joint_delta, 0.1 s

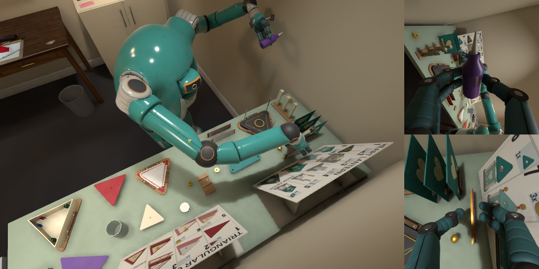R joints 77 31 -50 64 68 -59 84, 676 -30 84, 40 42 -81, 73 -69 0, 26, tips 0 -22 146, 12 21 147, -12 21 147. L joints -4 58 40 121 -62 60 -50, 398 340 301, 63 -74 -24, 2 -29 96, 31, tips 0 25 145, 12 -22 147, -12 -23 147. Torso joints 465. Base. Camera 473 -588 886, -24 48 -85, 92 38 -5

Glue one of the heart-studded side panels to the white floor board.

R482488497481491522487500t500499500i500500500m500500500 L500500501500500500500485t500489497i500510497m500508498 B500500500
